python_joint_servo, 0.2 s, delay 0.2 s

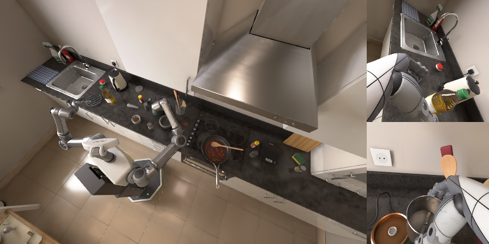R joints 81 22 -40 83 -133 87 -102, 679 128 211, 5 42 -90, 99 -13 0, 80, tips 11 3 134, 25 99 136, 7 101 135, -11 96 131. L joints -38 51 98 129 -110 94 -70, 243 640 299, 93 3 -37, 15 -93 32, 104, tips 9 10 133, 25 -112 135, 6 -113 135, -11 -113 131. Torso joints 696. Base. Camera 185 -504 1338, 37 27 -89, 62 -78 2
right.servo_j([1.410, 0.387, -0.701, 1.442, -2.327, 1.525, -1.784])
right.gripper.move(0.080)
right.move_thumb(0.011, 0.003, 0.134)
right.move_index(0.025, 0.099, 0.136)
right.move_middle(0.007, 0.101, 0.135)
right.move_ring(-0.011, 0.096, 0.131)
left.servo_j([-0.660, 0.893, 1.704, 2.250, -1.928, 1.646, -1.216])
left.gripper.move(0.104)
left.move_thumb(0.009, 0.010, 0.133)
left.move_index(0.025, -0.112, 0.135)
left.move_middle(0.006, -0.113, 0.135)
left.move_ring(-0.011, -0.113, 0.131)
torso.move(0.696)
base.move(0.000, 0.000, 0.000)

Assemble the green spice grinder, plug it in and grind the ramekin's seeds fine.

right.servo_j([1.464, 0.232, -0.726, 1.268, -2.344, 1.417, -1.860])
right.gripper.move(0.066)
right.move_thumb(0.006, 0.035, 0.131)
right.move_index(0.024, 0.082, 0.136)
right.move_middle(0.006, 0.090, 0.134)
right.move_ring(-0.011, 0.093, 0.131)
left.servo_j([-0.660, 0.893, 1.705, 2.253, -1.927, 1.646, -1.215])
